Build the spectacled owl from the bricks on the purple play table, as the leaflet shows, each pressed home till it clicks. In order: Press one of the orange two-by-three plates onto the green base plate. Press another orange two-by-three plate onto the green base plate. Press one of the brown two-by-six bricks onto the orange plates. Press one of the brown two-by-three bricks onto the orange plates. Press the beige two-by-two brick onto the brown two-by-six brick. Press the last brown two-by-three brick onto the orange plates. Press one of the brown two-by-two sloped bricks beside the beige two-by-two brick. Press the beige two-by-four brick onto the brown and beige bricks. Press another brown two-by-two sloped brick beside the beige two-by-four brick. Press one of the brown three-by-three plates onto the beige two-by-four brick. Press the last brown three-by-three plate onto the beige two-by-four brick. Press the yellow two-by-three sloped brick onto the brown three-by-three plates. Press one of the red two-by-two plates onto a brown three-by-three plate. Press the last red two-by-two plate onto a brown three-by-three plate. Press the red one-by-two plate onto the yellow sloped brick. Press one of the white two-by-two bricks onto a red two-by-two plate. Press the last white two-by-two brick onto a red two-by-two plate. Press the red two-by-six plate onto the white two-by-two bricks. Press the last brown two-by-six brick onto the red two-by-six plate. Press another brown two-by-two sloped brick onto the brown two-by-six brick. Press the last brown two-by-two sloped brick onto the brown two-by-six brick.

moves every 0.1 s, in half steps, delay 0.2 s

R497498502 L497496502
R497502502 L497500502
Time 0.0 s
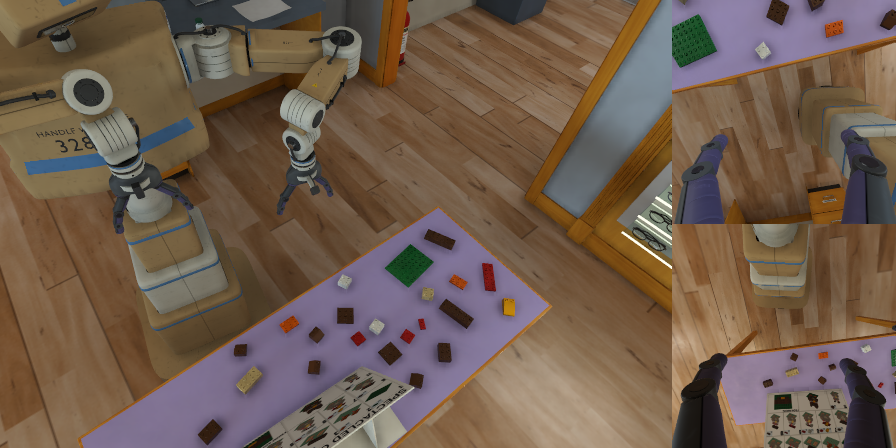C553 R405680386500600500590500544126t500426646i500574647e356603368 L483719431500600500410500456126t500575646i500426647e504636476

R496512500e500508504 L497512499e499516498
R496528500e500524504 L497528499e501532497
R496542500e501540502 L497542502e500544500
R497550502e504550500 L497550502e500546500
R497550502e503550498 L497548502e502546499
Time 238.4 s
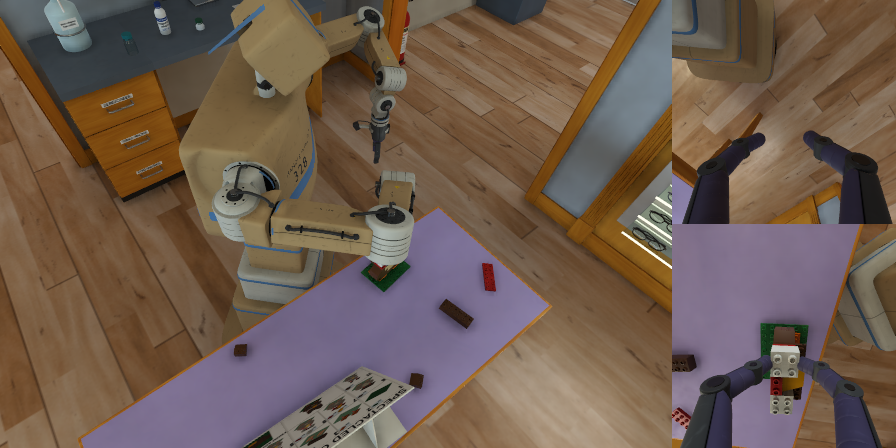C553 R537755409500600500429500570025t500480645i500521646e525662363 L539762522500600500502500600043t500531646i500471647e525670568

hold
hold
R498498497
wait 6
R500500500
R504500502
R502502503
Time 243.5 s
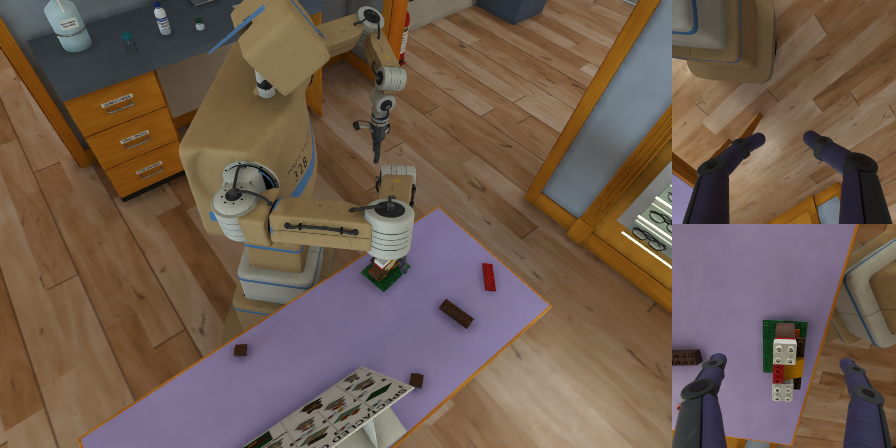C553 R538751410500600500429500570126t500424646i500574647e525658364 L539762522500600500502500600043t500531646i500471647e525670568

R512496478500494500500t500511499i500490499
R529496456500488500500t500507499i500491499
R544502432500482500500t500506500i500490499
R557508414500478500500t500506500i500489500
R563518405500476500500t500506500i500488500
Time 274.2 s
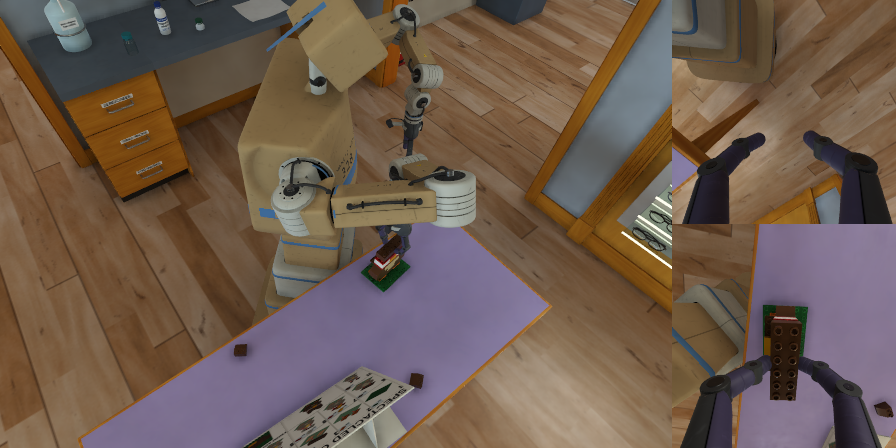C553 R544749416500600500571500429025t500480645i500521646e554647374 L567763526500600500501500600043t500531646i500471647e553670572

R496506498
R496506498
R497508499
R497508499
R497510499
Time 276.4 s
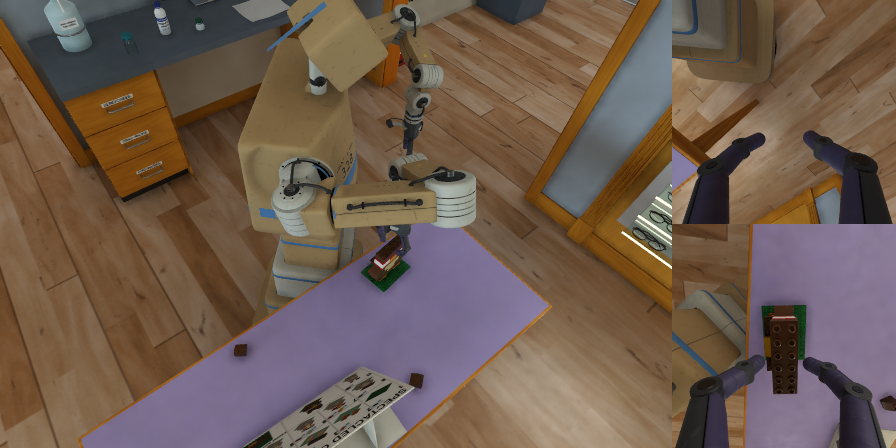C553 R543748416500600500563500422044t500469646i500530646e554646373 L567762526500600500501500600043t500531646i500471647e553670572

R497500499500616500500
R499500498500616500500e502508496
R499498498500614500500
R497498499500594500500
R497500499500572500500
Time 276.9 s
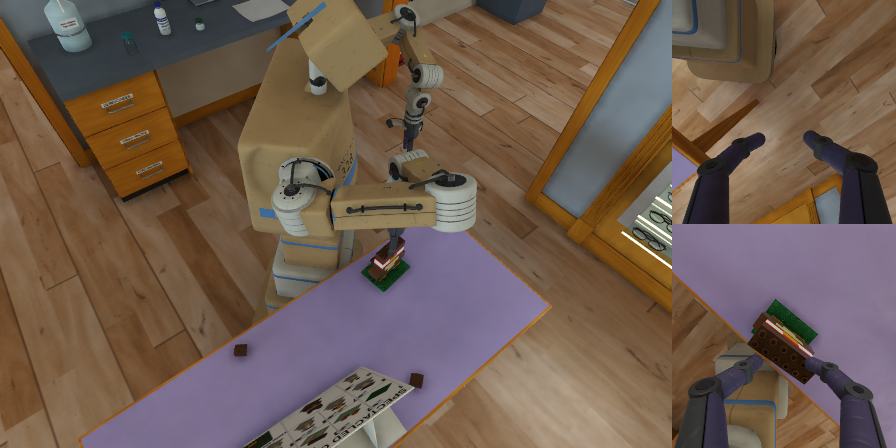C553 R544746416500600500474500403048t500468646i500532647e554647372 L567762526500600500501500600043t500531646i500471647e553670572

R497504499500540500500
R498510497
R498518497
R498530497
R498534497t500500501
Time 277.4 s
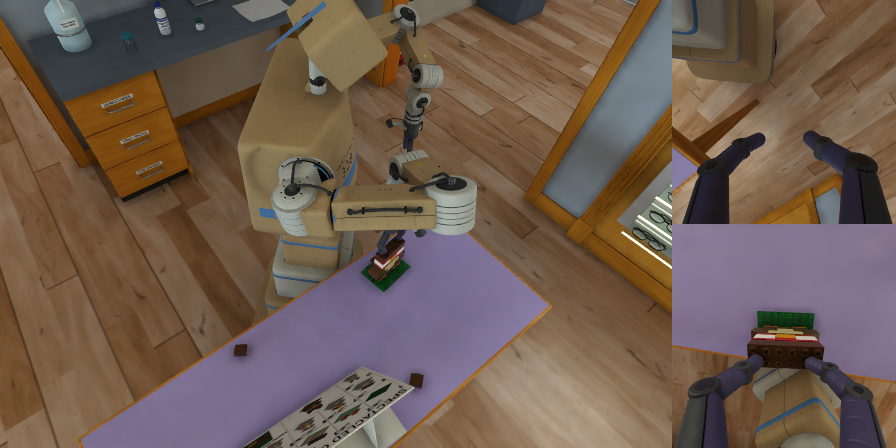C553 R544747416500600500429501430047t500468645i500532647e554649372 L567762526500600500501500600043t500531646i500471647e553670572

R497538495
R494538494t500503501i500490499
R499498498500500500500t500508500i500480497
Rt500513498i500473494
hold
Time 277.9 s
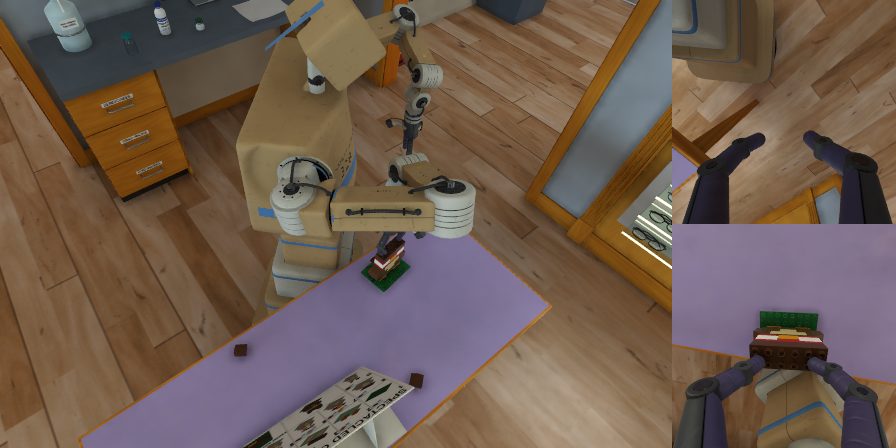C553 R544748417502600502429503430048t500470643i500535645e554651371 L567762526500600500501500600043t500531646i500471647e553670571

Rt500511498i500485496
Rt500511498i500486496
Rt500507499i500491498
Rt500503500i500496499
R498498497498500501500t500502500i500498499
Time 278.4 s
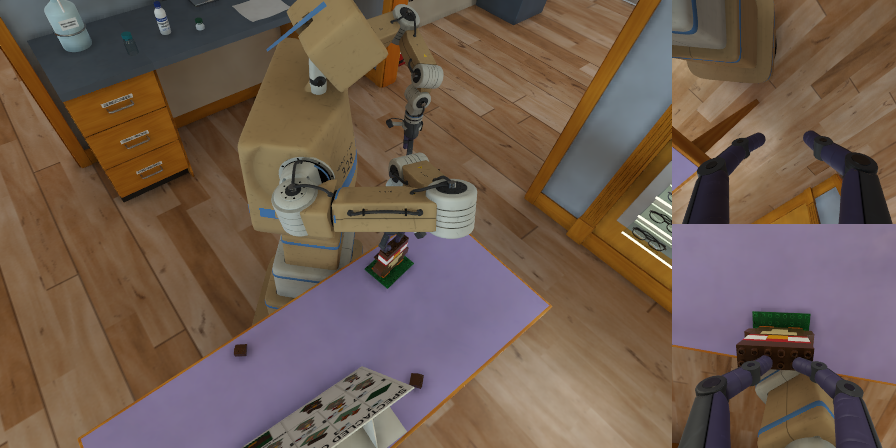C553 R544748417502600502429503430022t500479644i500518644e554651371 L567762526500600500501500600043t500531646i500471647e553670572

R499492498496500505500t500498501i500503501
R497484499t500494501i500508502
R497478499497498502500t500492502i500511503
R498480494t500492501i500510502
R499486491
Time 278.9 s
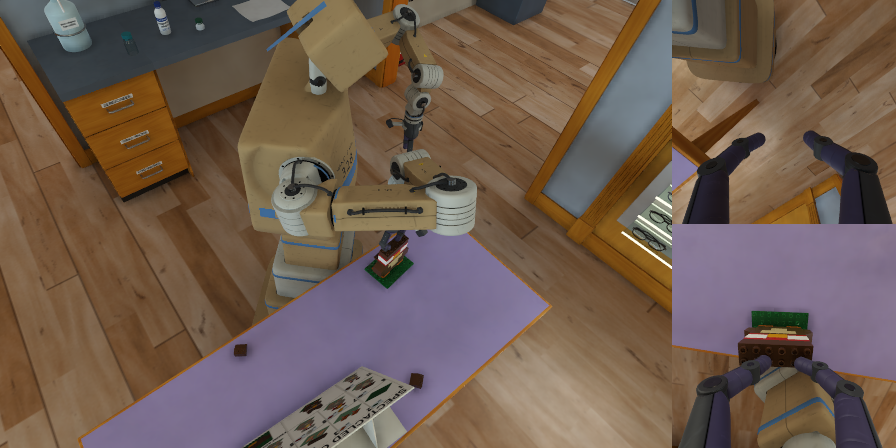C553 R544746417500600500429500430029t500476645i500521645e554649372 L567762526500600500501500600043t500531646i500471647e553670572

R503494475500496500500
R508498445500492500500i500502500
R512504414500488500500
R514512392500482500500
R517522381500480500500e457512388
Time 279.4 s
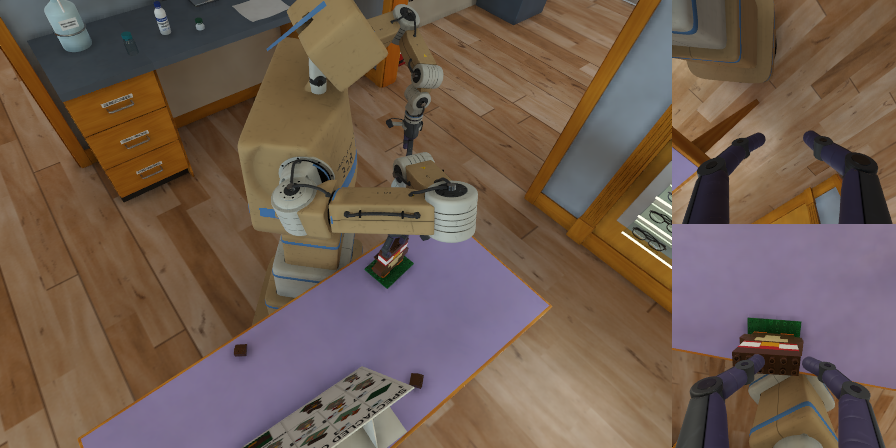C553 R546744409500600500432500427043t500469646i500529647e553647366 L567763526500600499501501600043t500531646i500471647e553670572

R515530379500480500500e449518393
R517534378500480500500e441522400
R515536379500478500500e435526406
R518536379499478498500e430538412
R515536379499478498500e430542426
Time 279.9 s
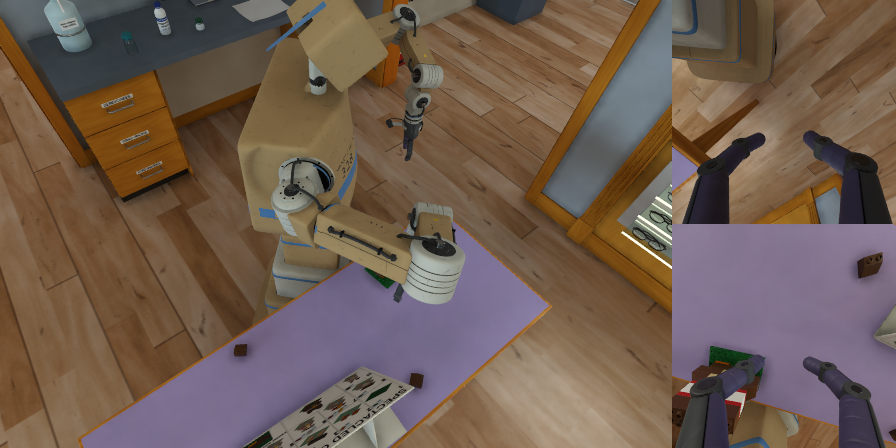C553 R551752379499600500446500416044t500469646i500530647e541651338 L567762526500600500501500600043t500531646i500471647e553670572

R514538377499478498500e431546440
R517536378499478498500e441534452
R517538381499480498500e452534466
R516536388499480498500e464532478
R512534407499482498500
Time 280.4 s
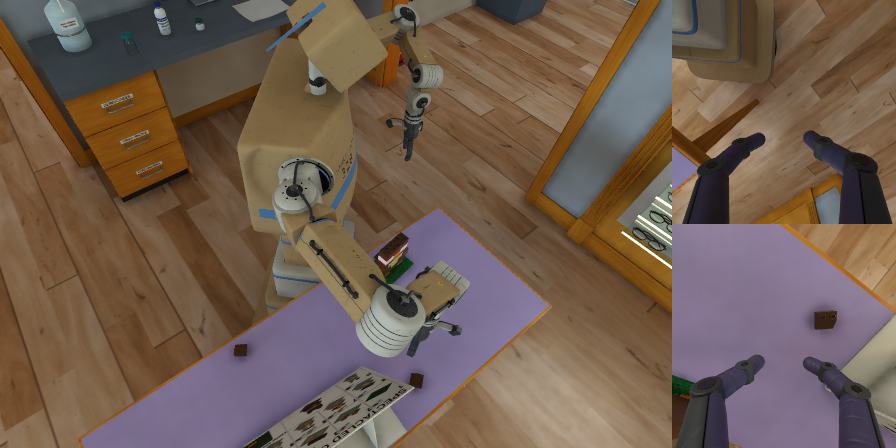C553 R556762347499600500462500407044t500469646i500530647e523660320 L567762526500600500501500600043t500531646i500471647e553670572

R509532435499488498500
R504526462497492499500
R500514486
hold
R499498503
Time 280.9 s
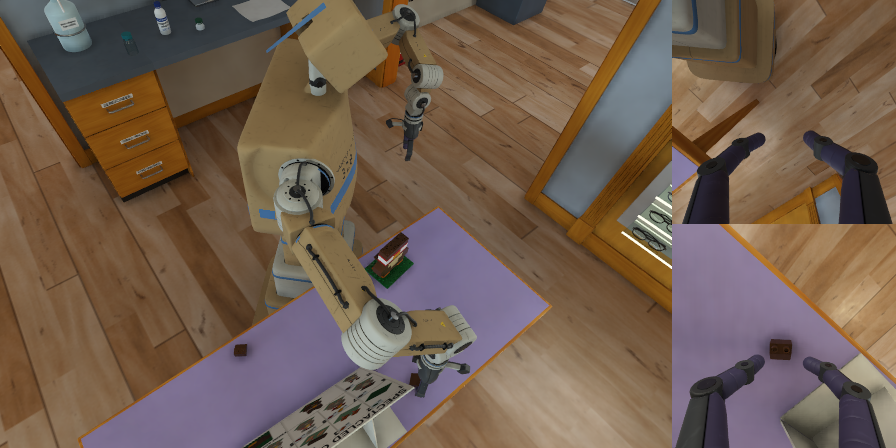C553 R558770329499600500473500404044t500469646i500530647e518666316 L567762526500600500501500600043t500531646i500471647e553670572

hold
hold
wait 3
R498496504
R499496506
hold
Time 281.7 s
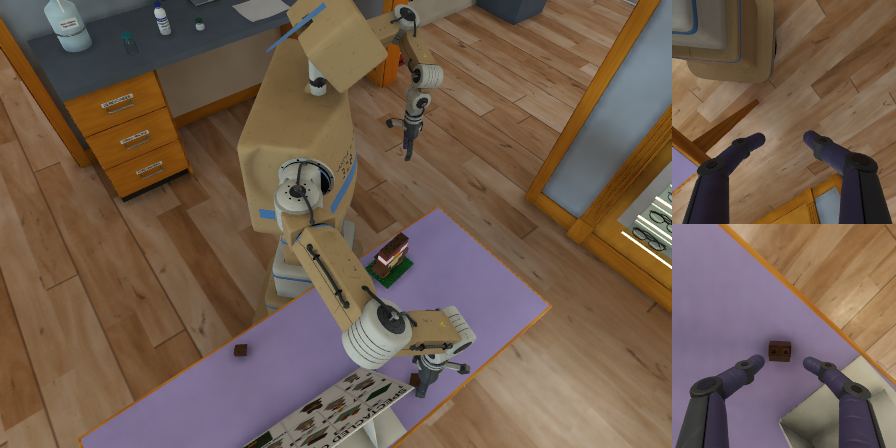C553 R558771329499600499473499404044t500469646i500530647e518667317 L567762526500600500501500600043t500531646i500471647e553670572

hold
hold
R498502501
R498510504502502499500
R497528507
R495540508t500504500i500496500
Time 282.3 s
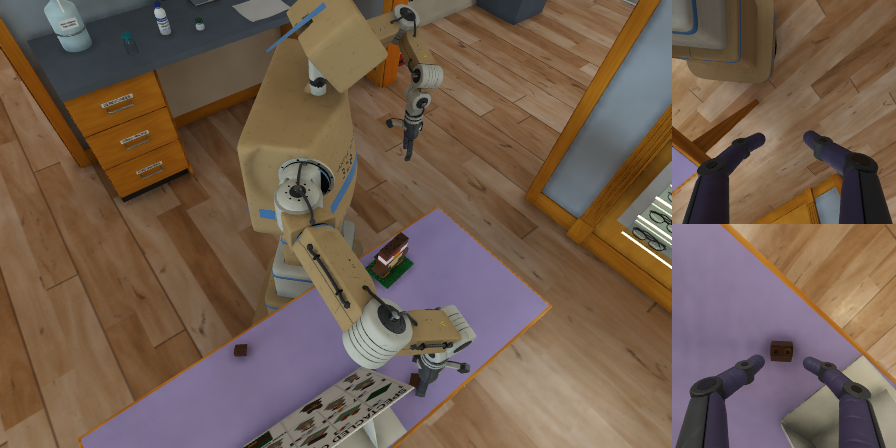C553 R558771330499600500473499404044t500469646i500530647e518667317 L567762526500600500501500600043t500531646i500471647e553670572

R497534507t500508498i500488497
R499518503t500504500i500495500
Rt500504500i500495500
Rt500503501i500497501
hold
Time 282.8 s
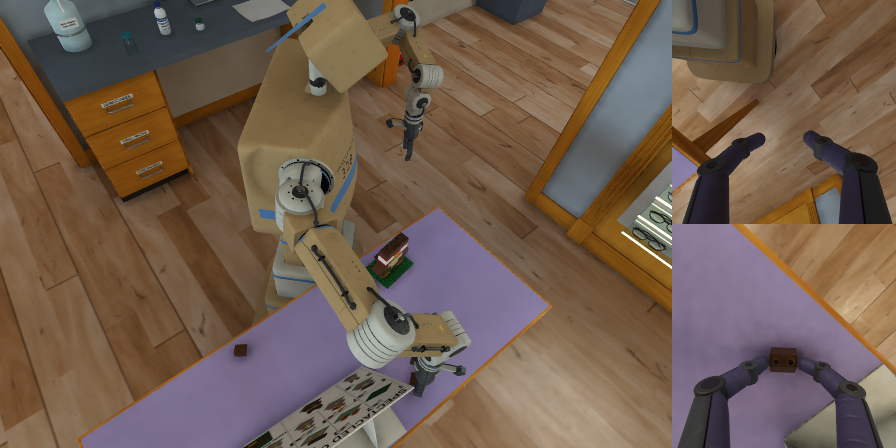C553 R558779331499600500472500404031t500475645i500523646e520671318 L567762526500600500501500600043t500531646i500471647e553670572

Rt500500501i500499500
Rt500511496i500483494
R497498499t500523490i500467484
Rt500530484i500458475
Rt500529486i500459476
R498496501t500529486i500458476
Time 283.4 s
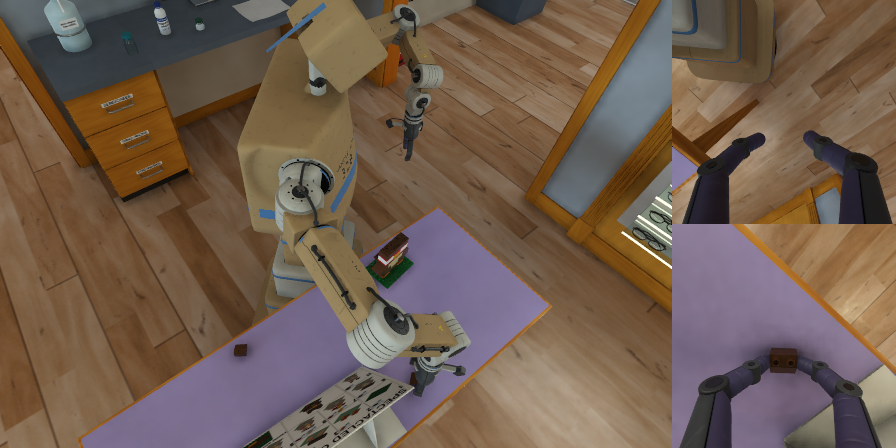C553 R558779331500600500472500404026t500478646i500520646e520671318 L567762526500600500501500600043t500531646i500471647e553670572

R498494501
R498488501
R497470507
R496450517500496500500
R496440543500486500500
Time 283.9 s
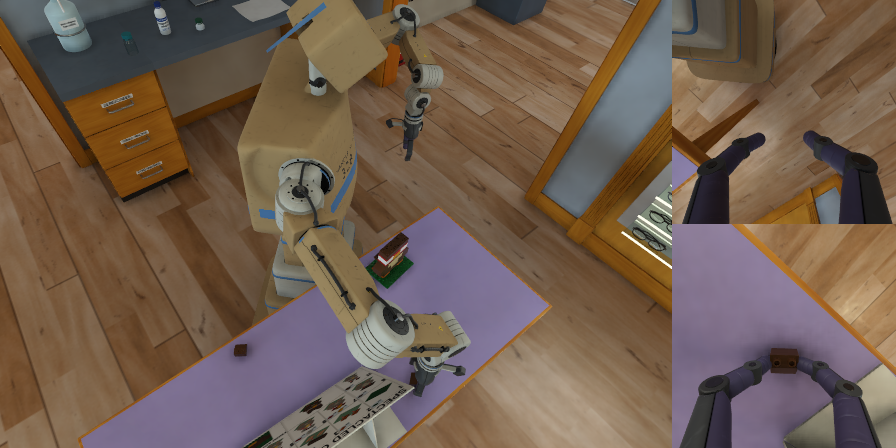C553 R558778331500600500472500404025t500479645i500520646e520671318 L567762526500600500501500600043t500531646i500471647e553670572

R493440571498476501500
R489446599498466501500
R489450616500460500500e551474532
R487454625501458502500
R488454626501458502500
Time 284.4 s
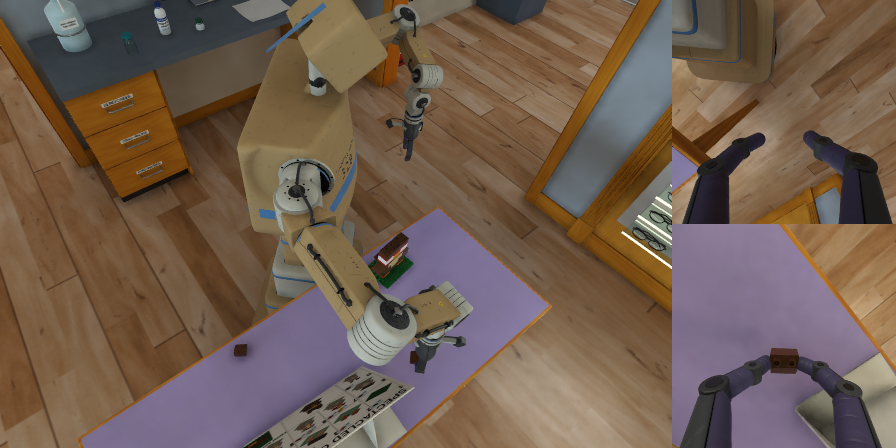C553 R557765344500600499488499401025t500479645i500520646e521664318 L567762526500600500501500600043t500531646i500471647e553670572

R487456625501460502500
R488456626501458502500
R487456625501458502500
R488456626501458502500
R487458625501458502500e560468609
